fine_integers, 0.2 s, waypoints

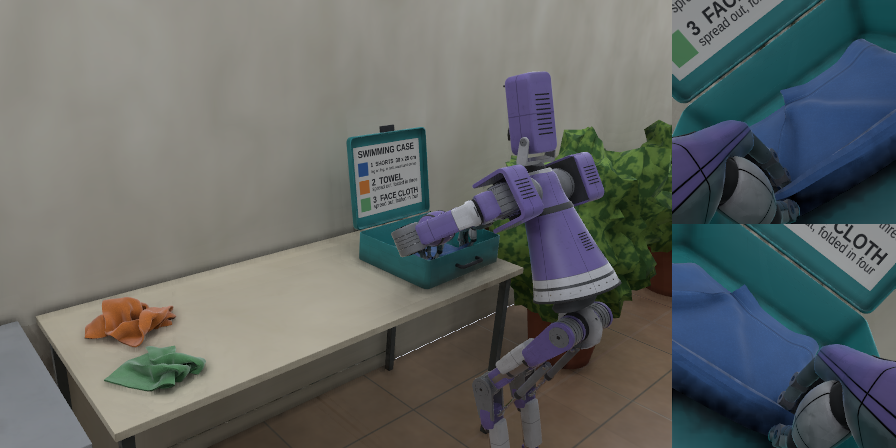R 400 -96 53, 0 0 -100, 100 1 0, 5, tips 16 39 123, 21 60 125, 4 60 125, -12 56 122. L 394 114 52, 0 0 -100, -100 -1 0, 4, tips 17 -40 123, 21 -59 126, 4 -59 125, -12 -57 122. Base. Camera -966 1711 922, 73 -60 -33, -63 -78 3
39960,-9613,5277,-22086,-22330,14,533,1592,3938,12306,2113,5965,12520,422,5977,12511,-1231,5569,12200,39448,11435,5245,22330,-22061,-25,432,1650,-3984,12313,2128,-5933,12551,434,-5900,12534,-1250,-5694,12174,0,0,0

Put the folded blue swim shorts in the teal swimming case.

39939,-9604,5298,-22083,-22327,17,496,1490,3529,12411,2071,5914,12523,423,5977,12513,-1232,6034,12201,39427,11436,5270,22330,-22055,-29,1381,1449,-3124,12465,2086,-6025,12469,374,-6069,12507,-1248,-5977,12204,0,14,0
